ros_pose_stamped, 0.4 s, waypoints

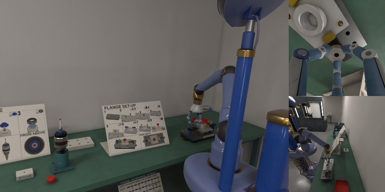R 509 -248 112, 1 0 -100, -38 93 0, 28, tips 0 -22 145, 18 10 146, -20 12 145. Base. Camera -517 850 641, 82 -53 -23, -53 -85 5
pose: {position: {x: 0.5086, y: -0.2479, z: 0.1115}, orientation: {x: -0.193, y: 0.981, z: 0.000, w: 0.006}}
gripper: {position: 0.0278}
thumb: {thumb_x: 0.0000, thumb_y: -0.0220, thumb_z: 0.1453}
index: {index_x: 0.0180, index_y: 0.0105, index_z: 0.1455}
middle: {middle_x: -0.0196, middle_y: 0.0119, middle_z: 0.1453}
base: {forward: 0.0000, left: 0.0000, turn_left: 0.000}

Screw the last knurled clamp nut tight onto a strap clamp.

pose: {position: {x: 0.5081, y: -0.2470, z: 0.1089}, orientation: {x: 0.059, y: 0.998, z: 0.000, w: 0.007}}
gripper: {position: 0.0132}
thumb: {thumb_x: 0.0000, thumb_y: 0.0074, thumb_z: 0.1282}
index: {index_x: -0.0169, index_y: -0.0112, index_z: 0.1170}
middle: {middle_x: 0.0165, middle_y: -0.0085, middle_z: 0.1174}
